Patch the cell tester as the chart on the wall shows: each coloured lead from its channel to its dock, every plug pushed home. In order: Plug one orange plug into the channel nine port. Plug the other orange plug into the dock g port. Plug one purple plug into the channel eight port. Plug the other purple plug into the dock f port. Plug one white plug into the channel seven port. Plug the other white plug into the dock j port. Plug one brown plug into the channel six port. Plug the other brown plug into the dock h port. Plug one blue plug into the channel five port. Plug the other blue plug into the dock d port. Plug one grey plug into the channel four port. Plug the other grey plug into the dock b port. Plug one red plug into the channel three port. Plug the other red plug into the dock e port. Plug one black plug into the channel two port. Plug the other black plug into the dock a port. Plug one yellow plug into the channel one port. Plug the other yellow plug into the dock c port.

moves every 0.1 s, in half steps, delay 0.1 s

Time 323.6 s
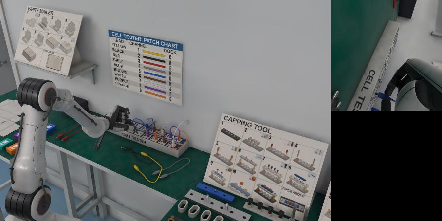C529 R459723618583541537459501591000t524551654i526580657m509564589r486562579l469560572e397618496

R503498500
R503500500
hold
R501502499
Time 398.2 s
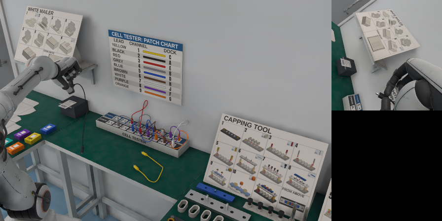C529 R398655589534585541481464591000t526553654i528579656m509564589r486561580l469559572e384617429

R529548543493506469500t500506497i499494497
R533550544494506468500t501508496i500493497
R536550544496504466500t501509495i501492496
R537550542499502466500t502511495i502491496
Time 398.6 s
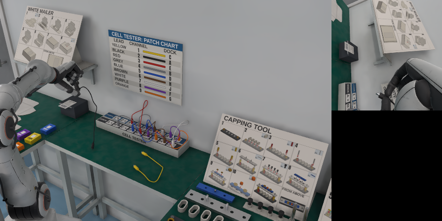C529 R403664597554576535476474594000t525552654i526579656m509564589r486561579l469559572e386613441

R538550541500500467500t502512494i502489494
R538552541500498467500t502514494i502488494
R540554542500496467500t502514493i502487493
R541556544502494469500
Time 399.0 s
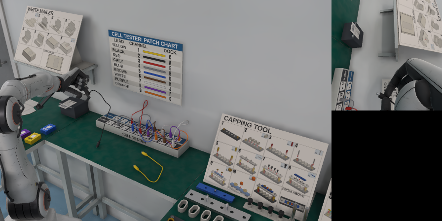C529 R412675607571562534471482594000t525552655i526579657m509564589r486561579l469559572e386611454

R546558545502492472500
R549560548500490476500
R556566552498488479500
R562568557498488482500
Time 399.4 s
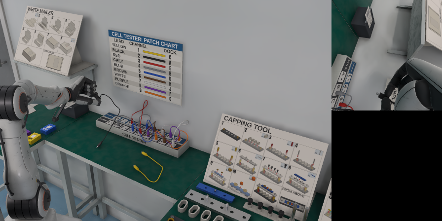C529 R421687618580546538463489592000t525553655i526579657m509564589r486561579l469559572e385611471

R575564566499490486500
R585560570500494489500
R582566562497500494500
R567570548496504499500
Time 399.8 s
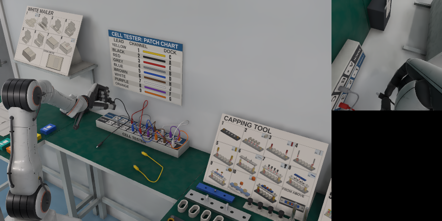C529 R436701633583538542457495590000t525553655i526579657m509564589r486561579l469559572e389615492

R542566525494504500500
R520556508494502500500
R507530498
Rt501513493i502489494
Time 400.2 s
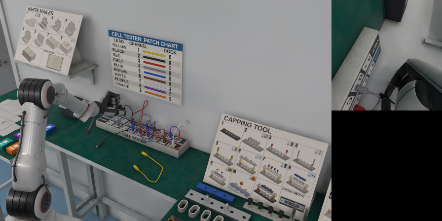C529 R445715641584540538459499591000t525553655i526579657m509564589r486561579l469559572e393622506

Rt501511495
Rt500507497i501493497m500500499
hold
hold
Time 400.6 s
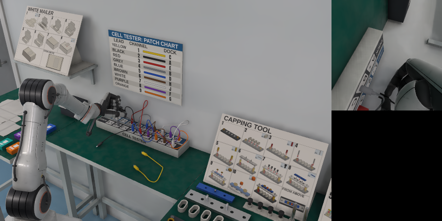C529 R445717641584540538459500591000t525552655i526579657m509564589r486561579l469559572e394622506

Rm500500501
hold
hold
hold
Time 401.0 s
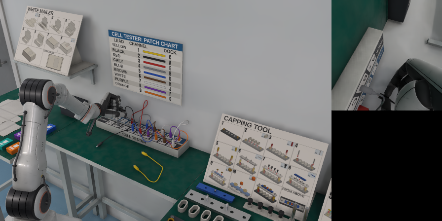C529 R446717641584540538459500591000t525552655i526579657m509564589r486561579l469559572e394622506

hold
hold
hold
R499514501
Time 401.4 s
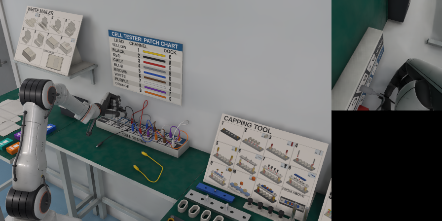C529 R446717641584540538459500591000t524552655i526579657m509564589r486561579l469559572e394622506

R496530507
R497532506i502492496
R499520501i502493497
R500510497i501493497
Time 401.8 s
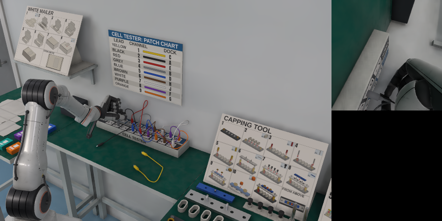C529 R445722642584540537459500591000t524552655i526579657m509564589r486561579l469559572e394624510

R501506499
R503502500
R504500501
hold
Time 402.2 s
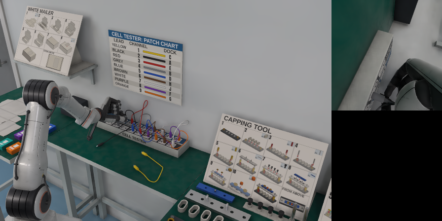C529 R445724642584540538459500591000t524552655i526578657m509564589r486561579l469559572e394625511

hold
R501502499
R501506499
R500508497
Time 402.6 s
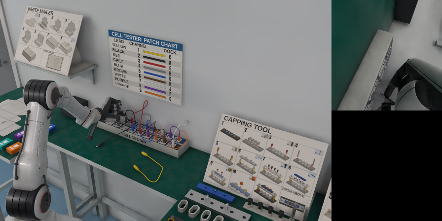C529 R446724642584540538459500591000t524552655i526578657m509564589r486561579l469559572e394626511

R500508497t501508496i501492496
R500506497t502510496i502491495
Rt502511495i502489494
Rt502512494i502488493
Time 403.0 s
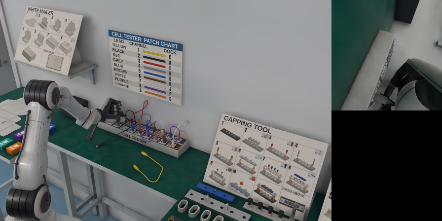C529 R446725642584540538459499591000t524552655i526578657m509564589r486561579l469559572e395626512

Rt503514493i503487492
Rt503515493i503485492
R498504496497500500500
R494504495496498499500
R494506495
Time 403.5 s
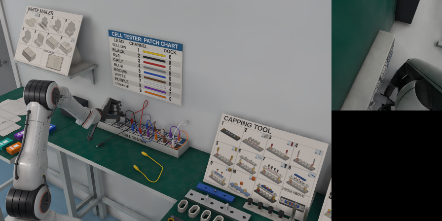C529 R446725642584540537459500591000t524552655i526578657m509564589r486561579l469559572e395626512

R497508494
R498514496500500500500
R498518496
R497520494
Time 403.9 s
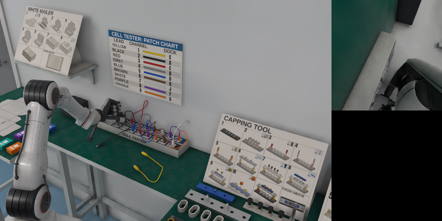C529 R445726642584540538459501591000t523553655i526578658m509564589r486561579l469559572e394626512

R498522493
R500518494
R500520494
hold
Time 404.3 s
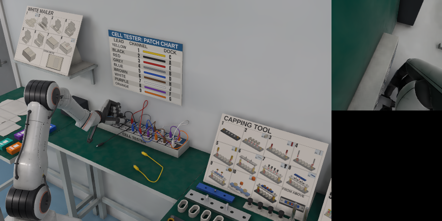C529 R445728642584539538459500591000t522553655i526579658m509564589r486561579l469559572e395627513

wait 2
R501512496t505513494i503486492m500500501r500500501l500500501
R501508496t504506496i501495495m500500503r500500504l500500504
R501504496t504497499i500504498m500499508r500497510l501497509
R500502497t503494500i499507499m500498509r500496511l501497509
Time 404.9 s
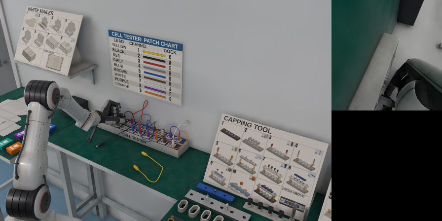C529 R445728642584540538459500591000t521553654i526579658m509564590r486561581l468559574e395627513

R500494497t502493501i499507500m500499506r500498508l501498506
R497484497501500501500t501494501m500500503r500499504l501499504
R488464492503500508500i500501500m500500503r500500502
R475446485503498517500t500499500m500500503
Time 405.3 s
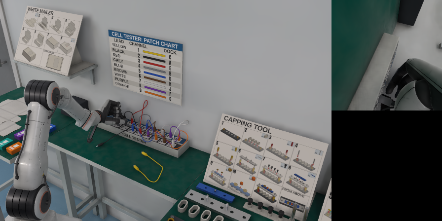C529 R445728642583540538459501591007t525546655i525587656m509562599r486557592l470556583e394626512

R455440469498498534500m500500503
R439448454492498547500t499502500m499500503
R440460453486496544500m499500503
R450476457483492536500
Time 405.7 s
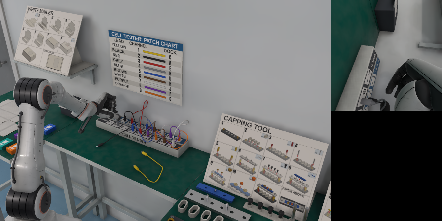C529 R435717636572558538458492591009t524545655i525587656m509562603r486557593l470555585e392618498

R459484462483488525500t501502499
R466490463484484515500t501501500m500500501
R469492460482484516500
R470492453480490522500
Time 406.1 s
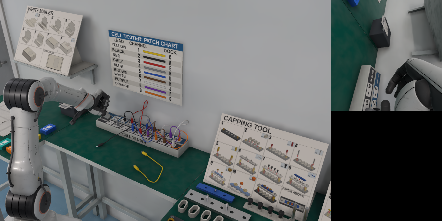C529 R424714627556575536452495587006t524547654i525587657m509562605r486557593l470555585e390614487

R475494444479498535500
R481496436476504546500
R496502434474510552500
R516514439472514553500
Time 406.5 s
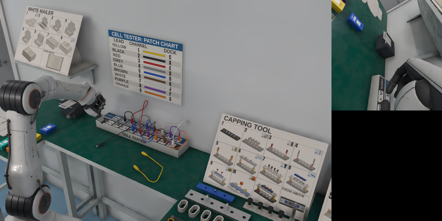C529 R417713615535590525450496586006t525547655i525587657m509561605r486557593l470555585e390612480

R539530455474516549500
R557544471475518542500
R555550491481514526500
R538546503489508512500
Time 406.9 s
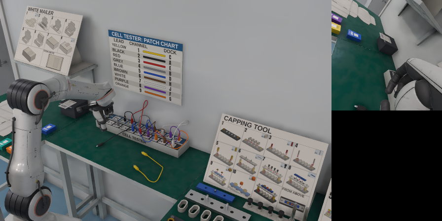C529 R420717604507600507460496591006t525547655i525587657m509561605r486557593l470555585e397614486

R519528504494504503500
hold
hold
hold
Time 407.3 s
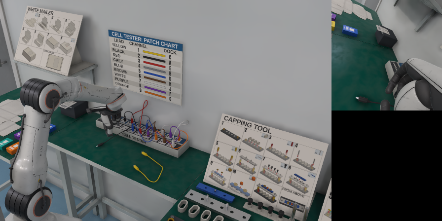C529 R427725604497600499465500594006t525547655i525587657m509561605r486557593l470555585e401617492

R484516491496488507500t500498500i500501500
R468534481491478516500
R471542481489476520500
R481540488491478519500
